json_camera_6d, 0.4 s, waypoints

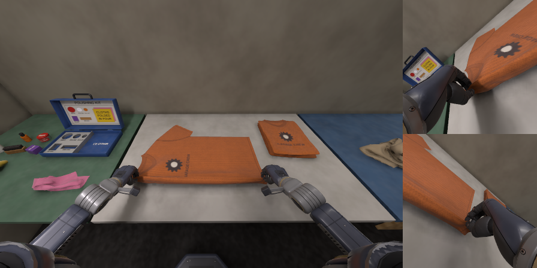R 305 214 644, 0 55 84, -1 -84 55, 0, tips 16 48 121, 22 59 126, 3 54 124, -13 50 122, -28 52 109. L -313 216 643, -1 55 83, 1 83 -55, 1, tips 14 -44 122, 17 -60 125, 2 -59 125, -13 -54 122, -27 -54 109. Base. Head 0 42. Camera 1450, 0 -74 -67
{"right": {"position": [0.305, 0.214, 0.644], "rotation": [-1.000, 0.008, -0.001, -0.007, -0.835, 0.550], "gripper": 0.000, "thumb": [0.016, 0.048, 0.121], "index": [0.022, 0.059, 0.126], "middle": [0.003, 0.054, 0.124], "ring": [-0.013, 0.050, 0.122], "little": [-0.028, 0.052, 0.109]}, "left": {"position": [-0.313, 0.216, 0.643], "rotation": [1.000, -0.005, 0.014, 0.012, 0.834, -0.552], "gripper": 0.001, "thumb": [0.014, -0.044, 0.122], "index": [0.017, -0.060, 0.125], "middle": [0.002, -0.059, 0.125], "ring": [-0.013, -0.054, 0.122], "little": [-0.027, -0.054, 0.109]}, "base": [0.000, 0.000, 0.000], "head": [-0.001, 0.734]}

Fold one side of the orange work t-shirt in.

{"right": {"position": [0.306, 0.242, 0.640], "rotation": [-1.000, 0.008, -0.001, -0.007, -0.841, 0.542], "gripper": 0.000, "thumb": [0.021, 0.078, 0.102], "index": [0.020, 0.034, 0.114], "middle": [0.005, 0.044, 0.119], "ring": [-0.013, 0.050, 0.122], "little": [-0.028, 0.052, 0.109]}, "left": {"position": [-0.313, 0.244, 0.639], "rotation": [1.000, -0.006, 0.014, 0.013, 0.838, -0.546], "gripper": 0.000, "thumb": [0.021, -0.077, 0.102], "index": [0.020, -0.036, 0.114], "middle": [0.004, -0.046, 0.119], "ring": [-0.013, -0.052, 0.122], "little": [-0.027, -0.054, 0.109]}, "base": [0.000, 0.000, 0.000], "head": [-0.001, 0.733]}
